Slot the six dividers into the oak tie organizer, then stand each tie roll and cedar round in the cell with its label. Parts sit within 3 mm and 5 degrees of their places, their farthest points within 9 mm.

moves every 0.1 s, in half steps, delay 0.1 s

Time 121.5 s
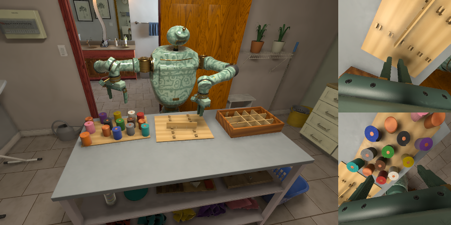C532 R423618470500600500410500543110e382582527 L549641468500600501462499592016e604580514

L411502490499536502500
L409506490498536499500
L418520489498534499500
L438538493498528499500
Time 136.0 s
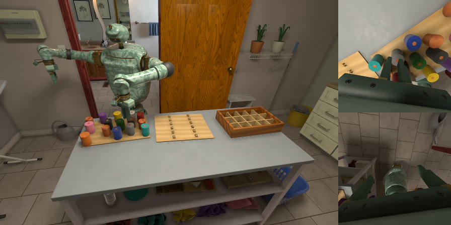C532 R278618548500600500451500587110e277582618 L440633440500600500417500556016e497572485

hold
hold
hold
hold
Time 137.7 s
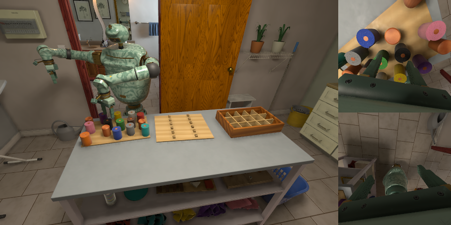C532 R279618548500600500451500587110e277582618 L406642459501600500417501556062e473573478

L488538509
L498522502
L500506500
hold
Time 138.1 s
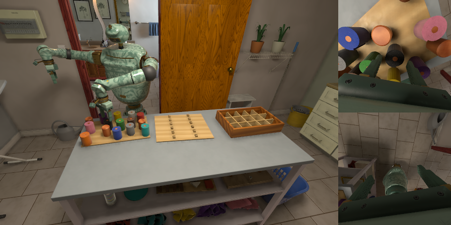C532 R279618548500600500451500587110e277582618 L403648461501600500417500556062e472576478

hold
L500510502
L498522502500498500500
L498530500
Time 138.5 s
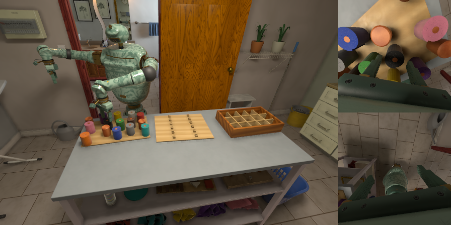C532 R279618548500600500451500587110e277582618 L403650461501600500417500556062e471577478

L500532500
L502530502
L500524502
L500514502
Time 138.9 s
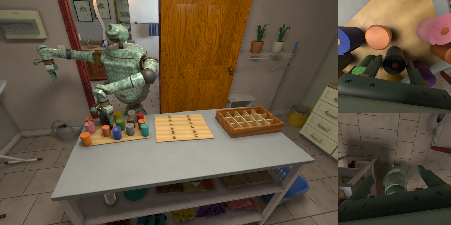C532 R279618548500600500451500587110e277582618 L403657461501600500417500556062e471581477

hold
hold
L500498500500500500479
hold
L500500500
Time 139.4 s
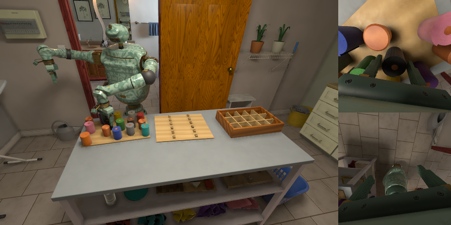C532 R279618548500600500451500587110e277582618 L403657461501600500417500556045e470582477

hold
hold
hold
L500476502
L500452500
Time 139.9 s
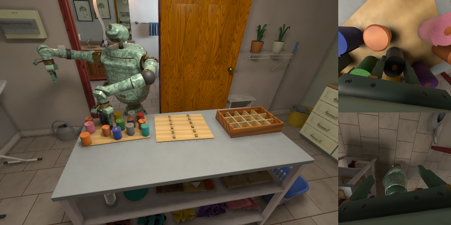C532 R279618548500600500451500587110e277582618 L403657461501600500417500556041e471581477

L500426500
L500416498500502500500
L497418488500512500500
L497434476502522500497
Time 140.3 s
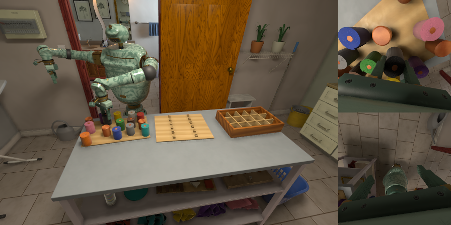C532 R279618548500600500451500587110e277582618 L403642460500600500418500557041e472572478

L495456468502530500496
L494470462500536500500
L493484460500538500500
L493492459500536500500
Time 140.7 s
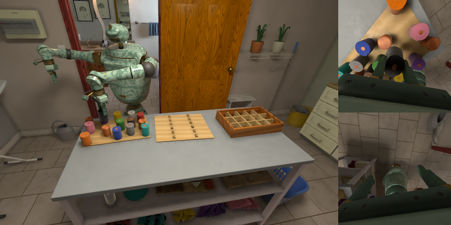C532 R279618548500600500451500587110e277582618 L402633453500600501433500575038e469572478

L493496457498536500500
L492498455498536500500
L492498453498536500500
L492500453500536498500
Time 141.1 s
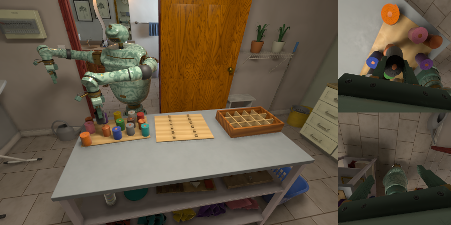C532 R279618548500600500451500587110e277582618 L400632444500600501455499589037e463575478

L492500455500526500500
L494500462498516500500
L497498476
hold
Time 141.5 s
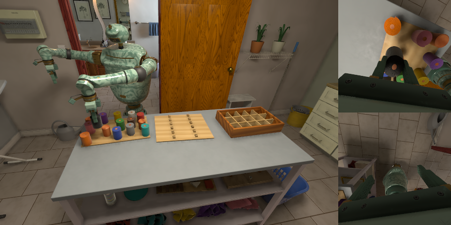C532 R279618548500600500451500587110e277582618 L399633435501600501472499596037e456578478

hold
hold
hold
B500504503
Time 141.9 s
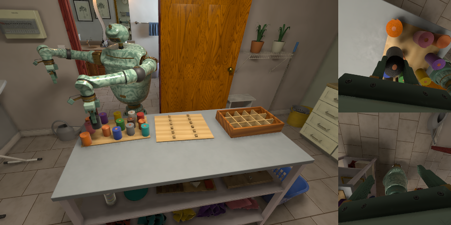C532 R279618548500600500451500587110e277582618 L398633434501600500471500596037e456578478

B500511509
B499519515
B499527521
B499535527
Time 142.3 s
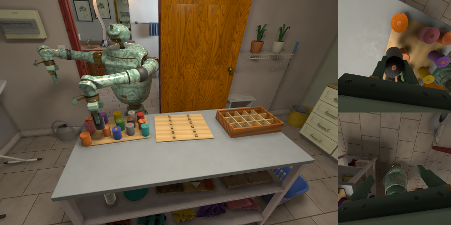C532 R285618542500600500448500586110e284582610 L409633432501600500468500595037e467578478

B499541533
B498547538
B497553542
B497558546
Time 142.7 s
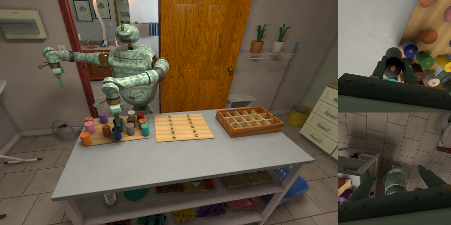C532 R309618523500600500440500580110e302582590 L443633427501600500459500591037e499578478

B496562549
B496565551
B496567553
B496569554
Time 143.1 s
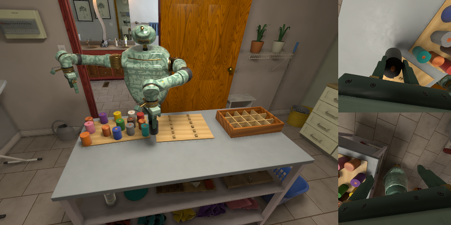C532 R347618501500600500429500570110e330582565 L494633425501600501446500584037e542578484

B496570555
B496568554
L500498502500500500497 B496566553
L498496502500500500496 B496564551
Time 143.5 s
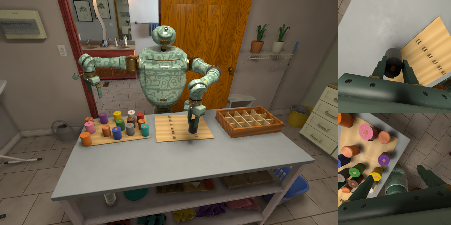C532 R392618483500600500418500558110e365582544 L549633432500600501433500574037e587578498

B496561548
B497556545
L497498503 B498552541
B498546536
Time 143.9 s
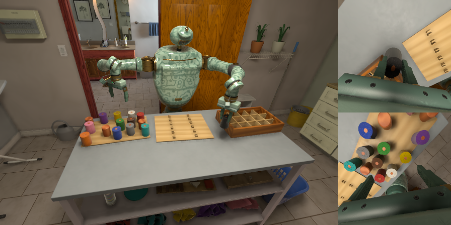C532 R432618474500600500411500546110e396582530 L595633445500600501423499564034e622578515

B498539531
B499532526
B499524519
B500517513
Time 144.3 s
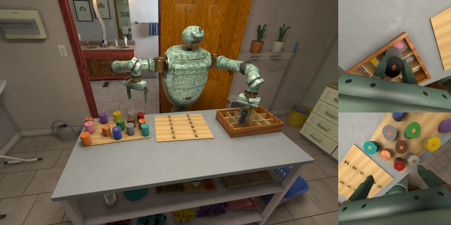C532 R458618471500600500407500538110e415582525 L623633457500600501418500557034e641578528

B500508506
hold
hold
hold
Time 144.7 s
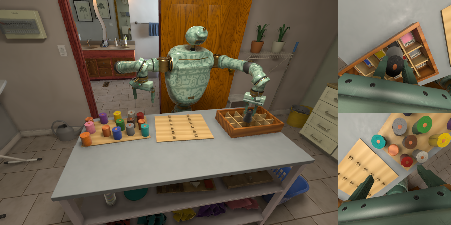C532 R463618471500600500407500536110e417582524 L627633459500600501417500556034e644578529

hold
hold
hold
L499500502
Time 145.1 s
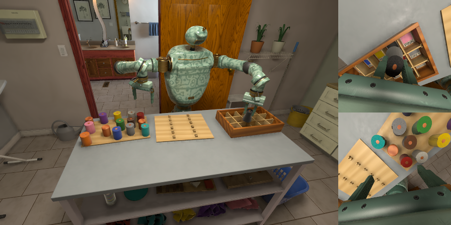C532 R463618471500600500407500536110e417582524 L628633459500600501417500556034e644578529

L506512505
L512528508
L512544508
L506554505
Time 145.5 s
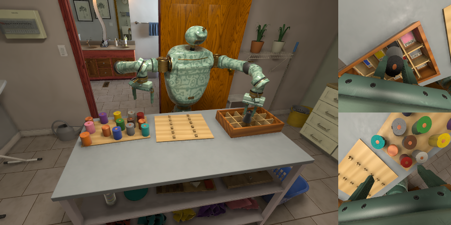C532 R463618471500600500407500536110e417582524 L629637460500600501417500556034e646581530

L503560504
L500560500
L500554500
L499546502
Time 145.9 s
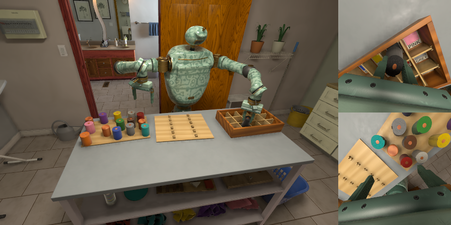C532 R463618471500600500407500536110e417582524 L629650460500600501417499556034e645588530

L501536503
L500524500
L500512500
hold
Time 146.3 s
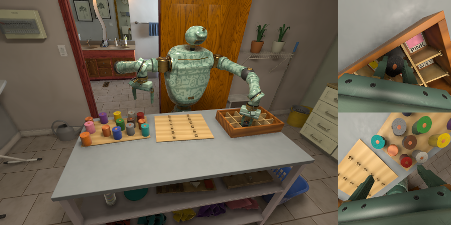C532 R463618471500600500407500536110e417582524 L629657460500600501417499556034e645592530

hold
L499498502500500500516
hold
hold
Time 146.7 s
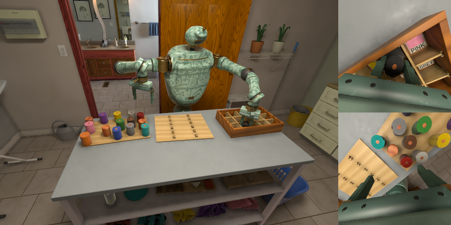C532 R463618471500600500407500536110e417582524 L629657461500600501417500556050e645591530

L502500501
L502496501
L500478500
L497456501500498500500
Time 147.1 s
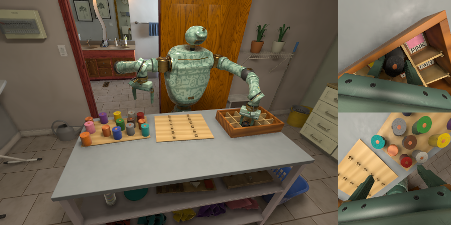C532 R463618471500600500407500536110e417582524 L629656460500600501417499556050e645591530

L490434506500494500500
L476424512500486500500
L452436523500476500500e508450506
L432458533500468500500e504454505
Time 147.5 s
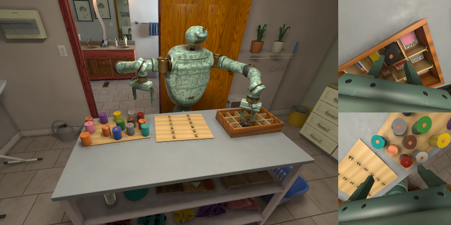C532 R463618471500600500407500536110e417582524 L624642463500600500412500547050e647582531

L423480537500466500500
L423494537502464501500
L423500537502464501500
L421500536500464500500
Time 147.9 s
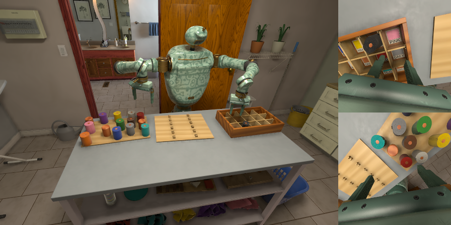C532 R463618471500600500407500536110e417582524 L608639470501600500403501522050e646576531

L421500536499464502500
L420500538501466503500
L426500534502470501500
L435498530500476500500
